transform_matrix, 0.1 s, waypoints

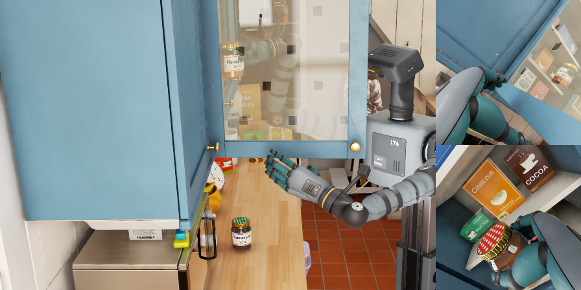R 503 -289 683, 94 29 -15, 30 -95 0, 61, tips 15 9 124, 20 84 125, 4 85 125, -13 87 122, -28 85 109. L 574 22 450, -43 -90 10, -81 34 -47, 96, tips 15 12 123, 21 -106 124, 4 -106 125, -13 -107 122, -28 -104 102. Camera 1573 996 955, -59 -75 -31, -77 63 -6
right matrix: 0.145 0.297 0.944 0.503 0.042 -0.955 0.294 -0.289 0.989 -0.003 -0.151 0.683; gripper: 0.061; thumb: 0.015 0.009 0.124; index: 0.020 0.084 0.125; middle: 0.004 0.085 0.125; ring: -0.013 0.087 0.122; little: -0.028 0.085 0.109
left matrix: -0.388 -0.815 -0.431 0.574 0.285 0.339 -0.897 0.022 0.876 -0.471 0.101 0.450; gripper: 0.096; thumb: 0.015 0.012 0.123; index: 0.021 -0.106 0.124; middle: 0.004 -0.106 0.125; ring: -0.013 -0.107 0.122; little: -0.028 -0.104 0.102

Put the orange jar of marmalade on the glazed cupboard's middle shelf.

right matrix: 0.141 0.179 0.974 0.491 0.022 -0.984 0.178 -0.298 0.990 -0.003 -0.142 0.729; gripper: 0.047; thumb: 0.018 0.043 0.118; index: 0.021 0.066 0.123; middle: 0.004 0.075 0.123; ring: -0.013 0.082 0.122; little: -0.027 0.083 0.109
left matrix: -0.388 -0.815 -0.431 0.574 0.284 0.339 -0.897 0.022 0.877 -0.471 0.100 0.450
